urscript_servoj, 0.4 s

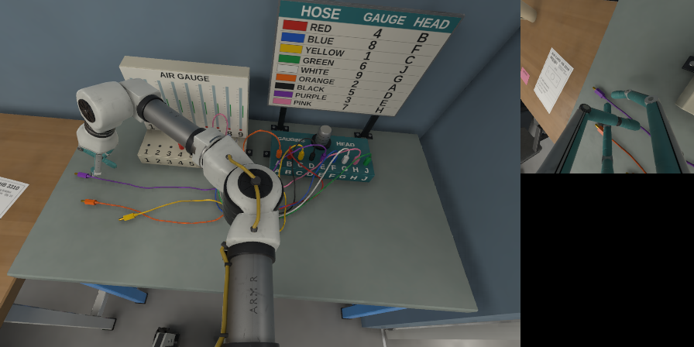R joints 92 2 -86 59 -80 65 -32, 624 276 54, 4 51 -86, -7 -86 -51, 43, tips 0 53 154, 13 8 200, -13 8 199. Torso joints 262. Base. Camera 236 -191 692, 54 -1 -84, 7 -100 6
servoj([1.6136, 0.0397, -1.4957, 1.0370, -1.4033, 1.1271, -0.5510])
rq_move(192)
set_thumb([0.000, 0.053, 0.154])
set_index([0.013, 0.008, 0.200])
set_middle([-0.013, 0.008, 0.199])
set_torso([0.262])
set_base([0.000, 0.000, 0.0000])

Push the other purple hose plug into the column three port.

servoj([1.6079, 0.0290, -1.5021, 1.0374, -1.4126, 1.1144, -0.5323])
set_thumb([0.000, 0.054, 0.154])
set_base([0.000, 0.000, 0.0001])
